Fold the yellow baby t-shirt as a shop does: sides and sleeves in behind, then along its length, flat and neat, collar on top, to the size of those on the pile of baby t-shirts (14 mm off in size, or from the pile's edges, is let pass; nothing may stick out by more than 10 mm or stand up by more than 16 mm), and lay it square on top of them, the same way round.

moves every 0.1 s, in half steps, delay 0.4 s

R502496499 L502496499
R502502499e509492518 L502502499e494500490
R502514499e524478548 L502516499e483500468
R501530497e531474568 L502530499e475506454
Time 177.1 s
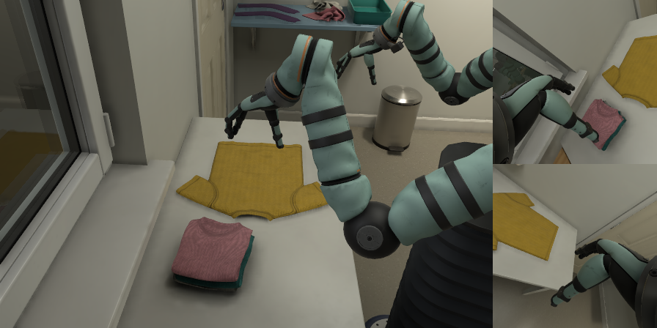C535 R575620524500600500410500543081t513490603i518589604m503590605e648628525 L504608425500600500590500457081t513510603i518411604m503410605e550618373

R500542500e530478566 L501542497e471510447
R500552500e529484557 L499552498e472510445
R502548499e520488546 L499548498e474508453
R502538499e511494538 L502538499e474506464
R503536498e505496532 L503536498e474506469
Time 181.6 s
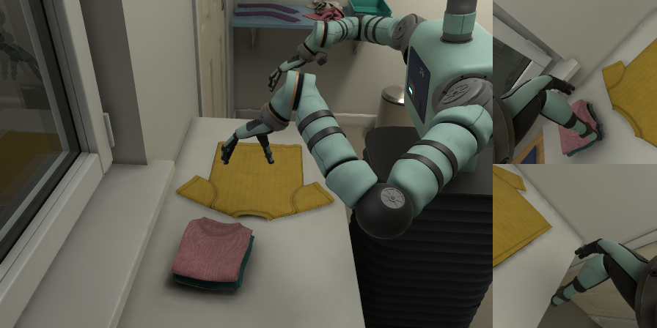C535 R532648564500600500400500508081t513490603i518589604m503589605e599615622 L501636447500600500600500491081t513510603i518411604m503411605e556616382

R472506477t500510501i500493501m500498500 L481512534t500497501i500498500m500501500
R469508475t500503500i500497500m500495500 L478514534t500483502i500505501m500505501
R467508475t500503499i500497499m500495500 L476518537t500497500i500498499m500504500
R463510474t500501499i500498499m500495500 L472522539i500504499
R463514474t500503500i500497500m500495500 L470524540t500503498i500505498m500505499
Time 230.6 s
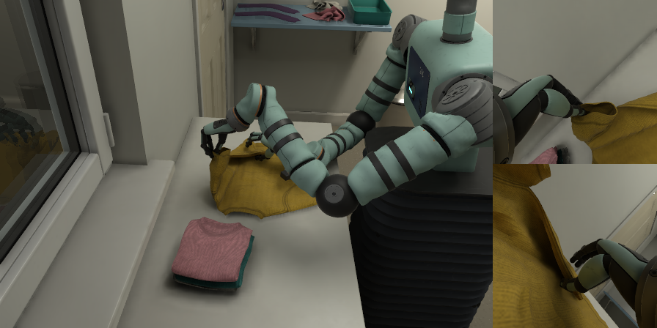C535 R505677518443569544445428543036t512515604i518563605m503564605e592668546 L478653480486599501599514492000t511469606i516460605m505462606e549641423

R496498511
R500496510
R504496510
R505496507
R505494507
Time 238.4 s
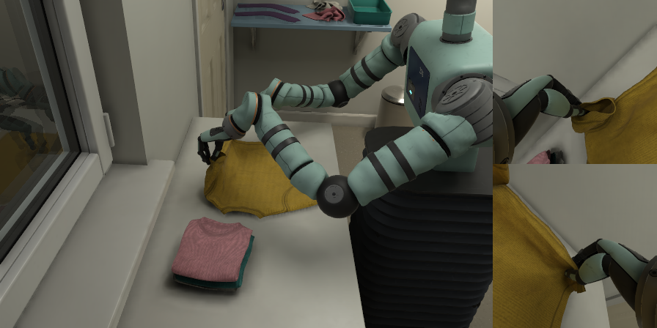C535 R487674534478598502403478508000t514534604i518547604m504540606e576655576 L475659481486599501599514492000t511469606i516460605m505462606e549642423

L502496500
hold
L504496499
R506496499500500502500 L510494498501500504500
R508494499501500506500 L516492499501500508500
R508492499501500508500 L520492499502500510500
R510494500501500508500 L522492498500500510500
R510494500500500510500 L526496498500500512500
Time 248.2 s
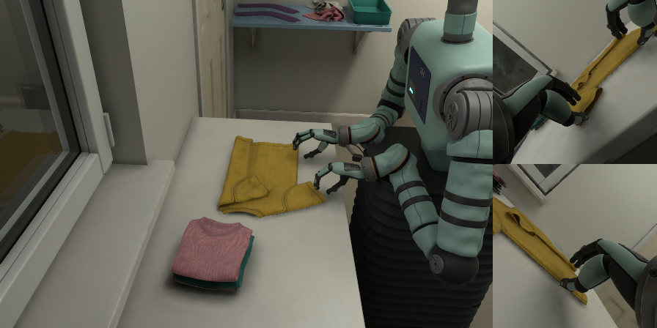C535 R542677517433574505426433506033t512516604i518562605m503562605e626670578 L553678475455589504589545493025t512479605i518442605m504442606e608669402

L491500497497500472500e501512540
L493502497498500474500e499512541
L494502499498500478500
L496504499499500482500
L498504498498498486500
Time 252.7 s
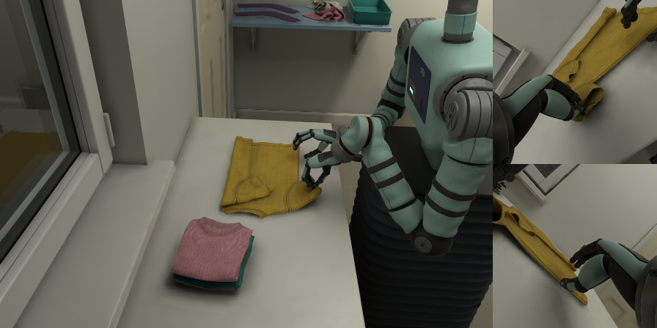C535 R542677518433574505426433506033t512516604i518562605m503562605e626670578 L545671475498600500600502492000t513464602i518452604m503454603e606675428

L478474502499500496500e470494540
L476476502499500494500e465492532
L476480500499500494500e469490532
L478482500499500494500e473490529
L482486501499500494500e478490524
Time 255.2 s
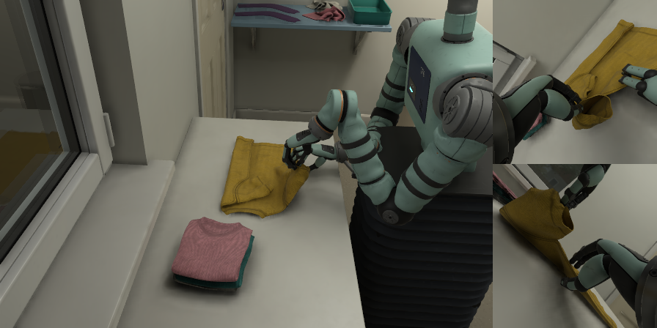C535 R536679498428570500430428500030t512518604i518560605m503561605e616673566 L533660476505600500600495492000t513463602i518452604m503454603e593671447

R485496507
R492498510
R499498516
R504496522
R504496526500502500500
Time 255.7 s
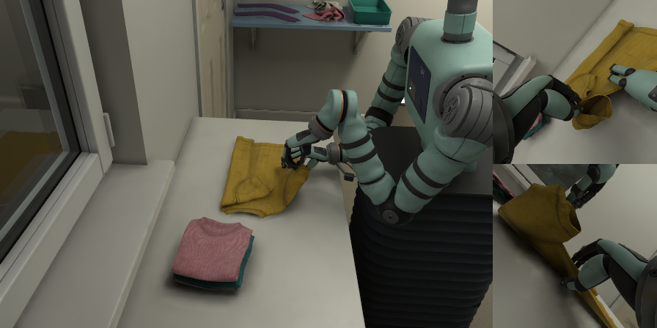C535 R531679498428569499431428498030t512518604i518560605m503561605e612673566 L533660476505600500600495492000t513463602i518452604m503454603e593671448

R505496530500504500500e506496521
R507496531500504500500e508496523
R507496531500504500500e512496522
R507496531500504500500e512496522
R507496531500504500500e512494522
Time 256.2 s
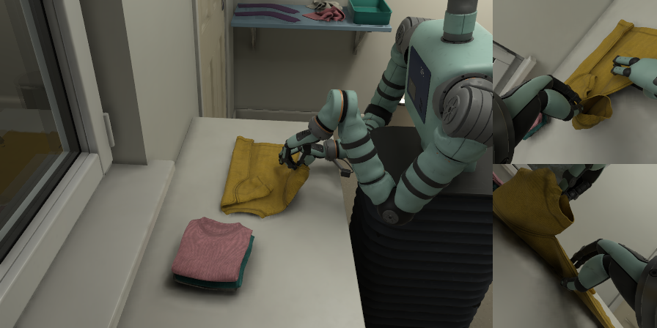C535 R530679504428569500431428499030t512518604i518560605m503561605e613672571 L533660476505600500600495492000t513463602i518452604m503454603e593671448

R507496531500504500500
R507494531
R509496531500502498500
R507496529500504498500
R507496529
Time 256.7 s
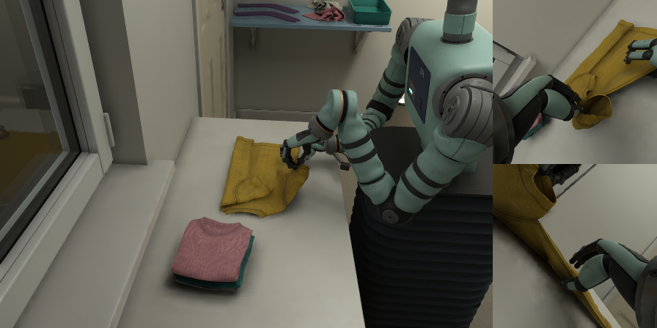C535 R532678513428570502430428501030t512518604i518560605m503561605e617671577 L533660476505600500600495492000t513463602i518452604m503454603e593671448

R507496527500502500500
R506496525500502500500e506490521
R506496523500504498500e505492517
R506496523
R506496521502502500500
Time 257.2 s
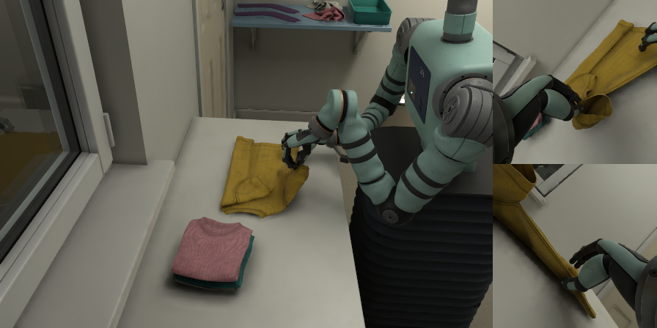C535 R534678521429571503429429503030t512518604i518560605m503561605e621668583 L533660476505600500600495492000t513463602i518452604m503454603e593671448

R506496521502502500500
R505496519500504498500
hold
R502498502
hold
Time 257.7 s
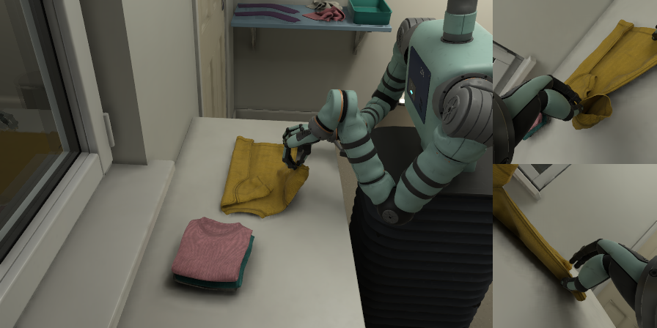C535 R535678528430571505429430505030t512518604i518560605m503561605e623666588 L533660476505600500600495492000t513463602i518452604m503454603e593671448

hold
R498500500500500490500m500499500
R498500502498500478500t500504499i500497499m500498499
R498500500497500472500t500502500i500498500m500497500
R498500500497500472500t500504500i500496500m500495500e482504491
R498500498499500474500
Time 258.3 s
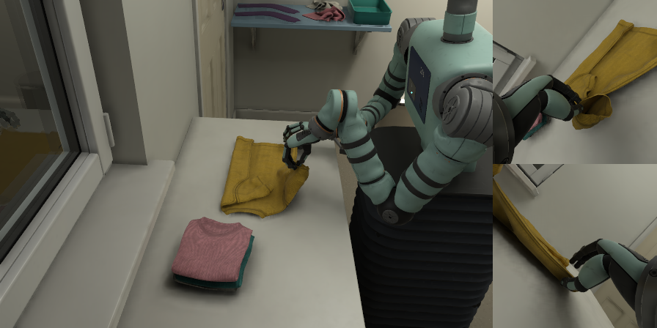C535 R535678530432573506427431506030t512518604i518560605m503561605e624666588 L533660476505600500600495492000t513463602i518452604m503454603e592671448

R498500498499500474500t500504500i500496500m500495500
R500498498498500474500i500496500m500495500
R502498498498500478500t500503500i500496500m500495500
R504498499499500484500t500503500i500496500m500495500
R506498499500500488500t500503500i500496500m500495500
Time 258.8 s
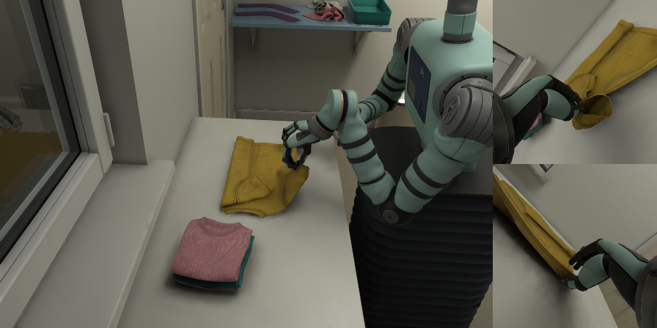C535 R535679530452588504413452507022t513522604i518556605m503556605e620667585 L533660476505600500600495492000t513463602i518452604m503454603e592671448

R506498499t500504500i500496500m500495500
R504498499t500504500i500495500m500495500
Rt500504500i500495500m500494500
Rt500504500i500495500m500494500
Rt500504500i500495500m500494500
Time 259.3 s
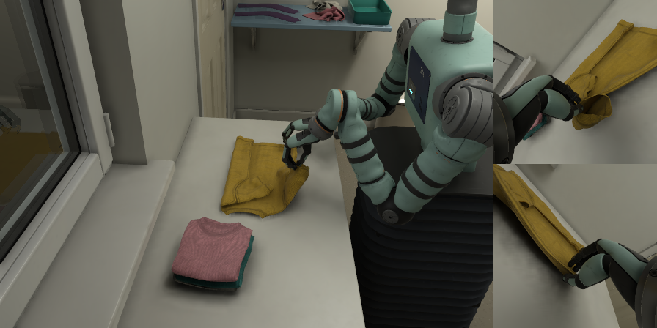C535 R536680530467594503406467507011t513526604i518550605m503548605e619669581 L533660476505600500600495492000t513463602i518452604m503454603e593671448

Rt500504500i500495499m500495499
Rt500505500i500494499
hold
Rt500506500
Rt500508497i499495498m501496498
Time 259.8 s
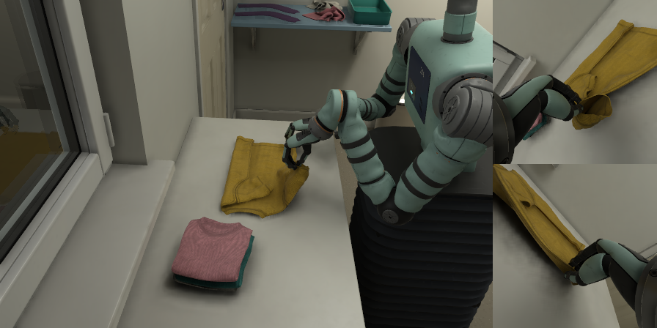C535 R536680530467594503406467507000t513531605i518544606m503541606e619669581 L533660476505600500600495492000t513463602i518452604m503454603e593671448

Rt501515494i498491496m501494497
Rt502520491i498487494m501492496
Rt502520492
Rm502494497
hold
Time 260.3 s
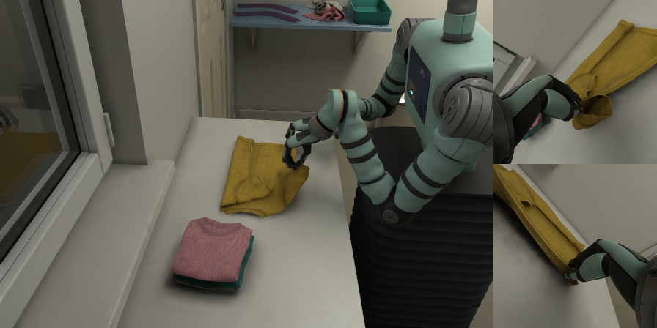C535 R536680530467594503406467507000t513532605i518542605m503539606e619669581 L533660476505600500600495492000t513463602i518452604m503454603e593671448

hold
hold
R498490500498500490500e484502491 L492494499
R494484499499500480500e474508476 L480490501500500502500e474494488
R492482499498500478500e471510464 L476490500e466494480
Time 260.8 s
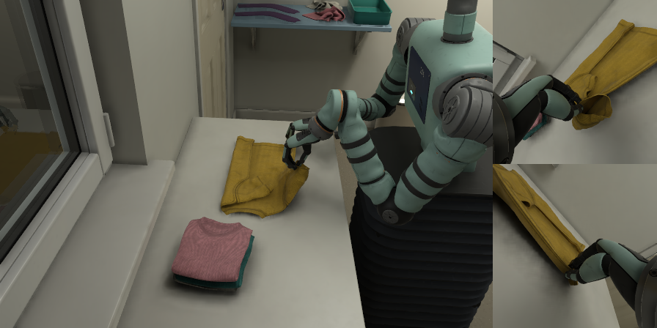C535 R536680530467594503406467507000t512532605i516542605m503539606e619669581 L533660476505600500600495492000t513463602i518452604m503454603e593671448

R491482497498500478500e472512458 L475494498500500502500e468494477
R493484497498500478500e470510455 L476494500e468494479
R494484499498500478500 L476494500e468492477
R492488501498500478500 L476496502e467490475
R490490500498500478500e463500464 L476496502e469490475
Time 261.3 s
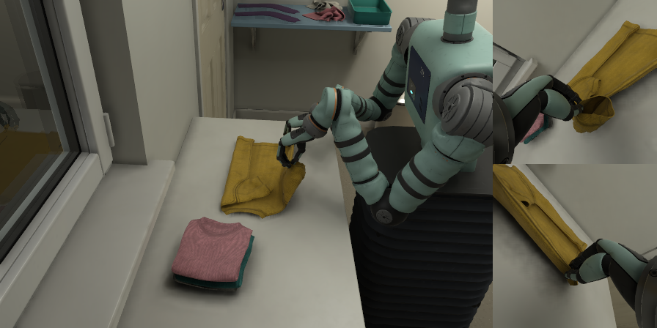C535 R534677530483598501402483508000t512532605i516542605m503539606e613671574 L528658476504600500600496492000t513463602i518452604m503454603e586669445

R488492500501500480500e455494477 L474498502500500500500e471488483
R488492500501500480500e455492486 L474500502501500496500e475488494
R488492500499500480500e455490487 L474504501501500492500e474488502
R486494500499500480500e457488487 L472504503500500488500e469484499
R486494500499500480500e457486487 L472506503500500486500e464480494
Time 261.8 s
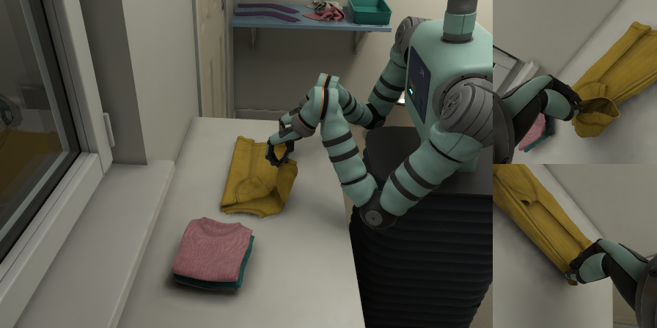C535 R532675530505600500400505508000t512532605i516542605m503539606e604672564 L520658477505600499600495492000t513463602i518452604m503454603e578667440

R486494500499502480500e460484491 L472506503500500486500e461478488
R486496500499502480500e460484493 L472508503499500484500e461476486
R486496500499500480500e461484497 L474508501497500484500e461474486
R488496502499500480500e462482503 L476508502499500484500e464474490
R488498502499500480500e462478513 L476510502499500482500e466474494
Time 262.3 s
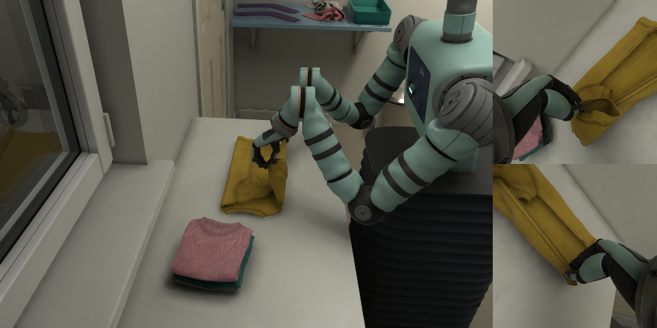C535 R529674531523597498403523508000t512532605i516542605m503539606e593669561 L513661478516599499598484492000t513463602i518453604m503454603e570662440

R488500500499500480500e457470532 L476510502499500482500e464470490
R490500500499500480500e453464547 L478512502499500480500e461468484
R490500502499500480500e455460546 L480512501499500480500e461464484
R490500502497500480500e461462535 L480512501499500480500e463462488
R492500501497500482500e467466522 L482512501500500478500e466462490
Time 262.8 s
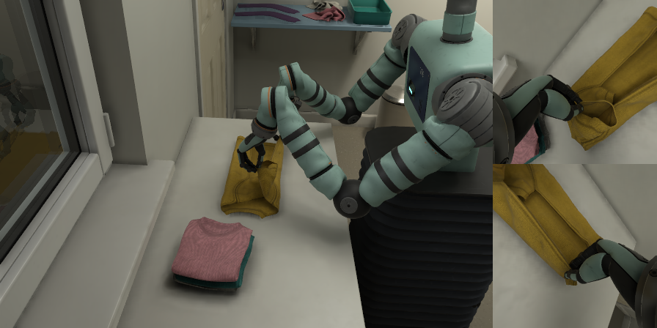C535 R525674531541591497409542508000t512532605i516542605m503539606e582663563 L505664479533594497594467492000t513463602i518453604m503454603e560655438

R494502499497500482500e472472513 L486512500501500480500e468464493
R494502499497500484500 L488512500499500482500e471464495
R494502501498500486500 L490512500499500482500e474466501
R494502499498500486500e478478504 L490510500499498482500e479470510
R496502499500500486500 L492510499499500482500
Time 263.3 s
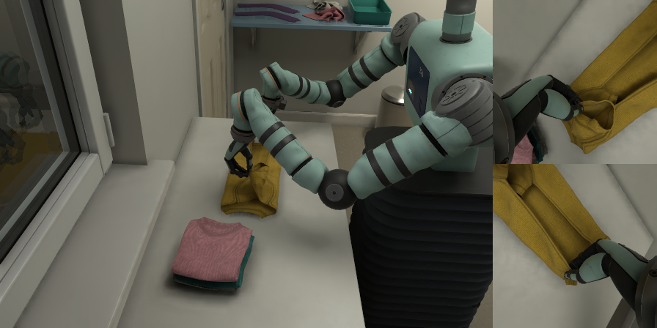C535 R523675531558582496419558507000t512532605i516542605m503539606e572653573 L500669479552585496585448493000t513463602i518453604m503454603e550645434

R496502501500500488500 L494510501499500484500
R498502500498500490500e486486498 L496510501500500486500
R500500500499500494500 L500504498499500492500
L504498499500500498500
hold
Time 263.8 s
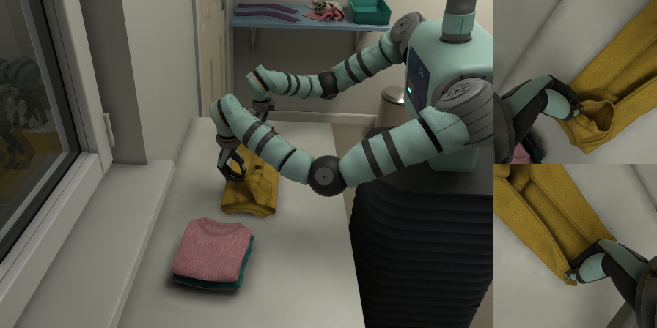C535 R521677531568573495427568506000t512532605i516542605m503539606e567647574 L497672480566575495574433494000t513463602i518453604m503454603e545637437

hold
hold
hold
R500502500 L498502498500500498500
R498504500e497498494 L494508499499500496500
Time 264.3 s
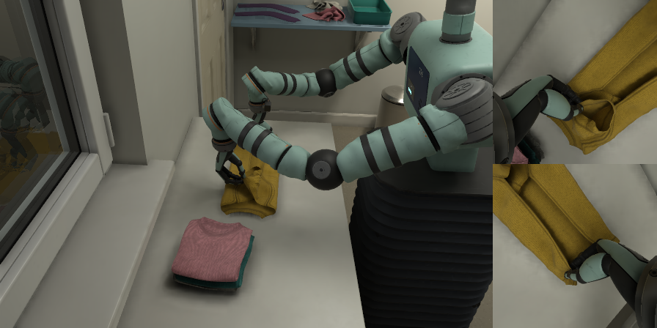C535 R521677531570571495429570506000t512532605i516542605m503539606e566646574 L497673480569572495572431494000t513463602i518453604m503454603e544636439

R498504500e496494499 L492510499e491480508
R498504500e496496499 L494506499e490482502
Rt501514495i500493497m500498498 L498504498t501496498i500504498m500500501
Rt501502498i501503499m500508499 L500500500t500505501i500498500m500496501
Rt500494499i501512500m500512499 Lt500511502i500494501m500493501
Rt500492500m501514500 Lt500512502i500494501m500493501
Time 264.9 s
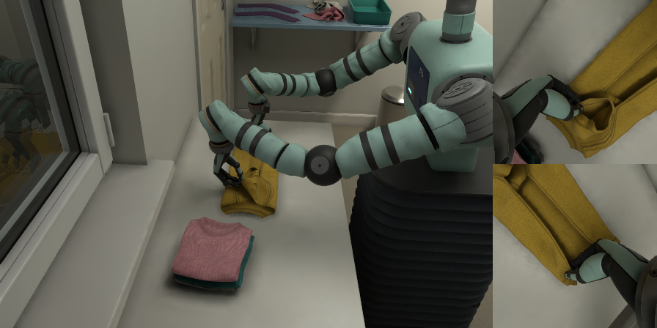C535 R520679532570571495429570506000t512532605i516542605m503539606e565645574 L495676480571571494570429494000t513463602i518453604m503454603e543633440

Rt500491500i501509500
Rt500496500i500503500m500504500 Lt500504501
R496494499t500499500 L498492498500500502500
R488490500501500504500e489490498 L490490500501500504500
R484486501501500508500e490488504 L486486500501500508500
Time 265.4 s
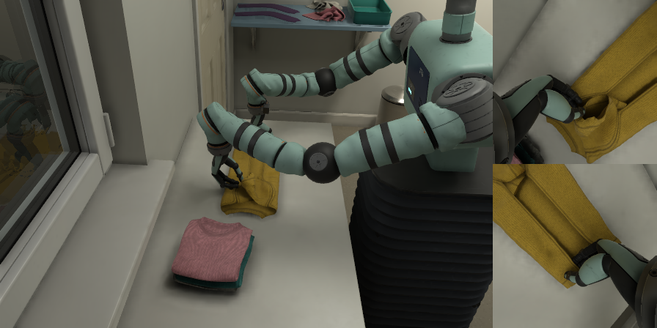C535 R520679531570571495429570506015t513526604i518553605m504553605e565645575 L495676480570571494570429494015t513474604i518447605m503447605e543633440

R484484503500500512500e494492503 L486482500502500514500t500499500
R484478503501500518500 L486476500501500518500
R484472503502500522500 L488472500502500522500
R486468502502500526500 L489468498502500524500
R490464502503500528500 L491464495502500526500
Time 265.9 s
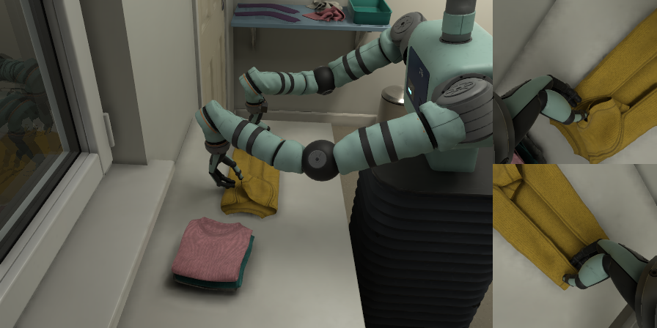C535 R516678532567574495426567506016t513525604i517554605m503554605e564643575 L491675480567574495574433494017t513476605i518446605m503446605e542632440

R495462505503500528500 L497464492503500530500
R501462506501500530500 L502462489502500532500
R508462509502500532500e521516515 L507462484502500532500
R512462510504500532500e523516514 L513466481503500530500
R516464511504500532500e525514518 L518470477503500530500
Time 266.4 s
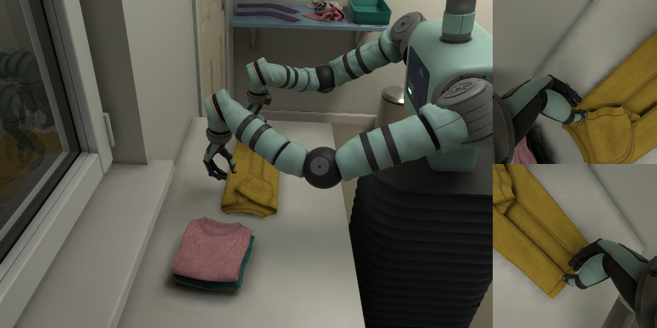C535 R511669533546589497412546507016t513525604i517554605m503554605e566644578 L487667480546589496588454492016t513475605i518446605m503446605e543635433

R518468511503500530500e527514518 L520474474503500528500
R513482506501500518500 L513484483501500518500
hold
hold
R500498500 L500498500
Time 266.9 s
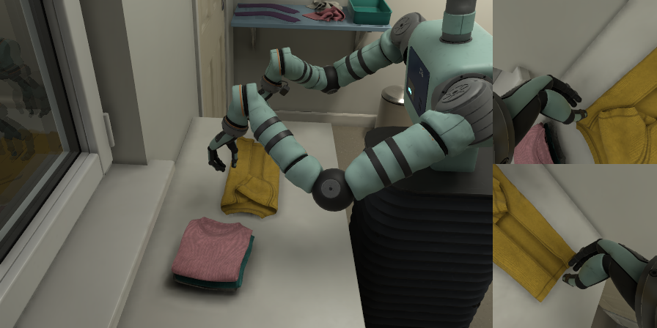C535 R513661536517598499402517508016t513525604i517554605m503554605e573648584 L489659474518598499598482492016t513475605i518446605m503446605e549641421

Rt500499500m500501500 L502496502t500501500i500499500m500499500
R510498500504490501500 L505496517498510502500
R517498503507478503500i500501500 L508498533494520503500t500502500i500499500m500499500
R517500505505474503500t500499500m500501500 L509498541494524503500
R515500505505474505500t500498500i500502500m500501500 L508498543495526505500i500499500m500499500
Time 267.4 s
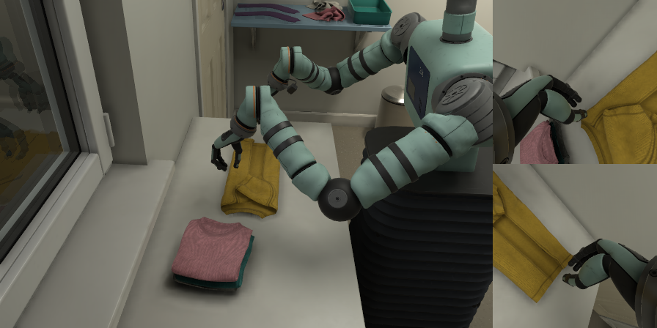C535 R513660536515599499401515508016t513525604i517554605m503554605e574648584 L489659474515599499598484492016t513475605i518446605m503446605e549642420

R515500504505474505500t500499500i500501500m500501500 L507498541495526505500m500499500
R516500501507474505500t500499500i500501500m500502500 L507500539497526505500t500501500i500498500m500498500
R514500502507474505500t500499500m500501500 L507500539497526505500
R514502502505474505500i500501500m500501500 L509500539497526505500t500502500
R514502502503474506500 L509502539497526507500
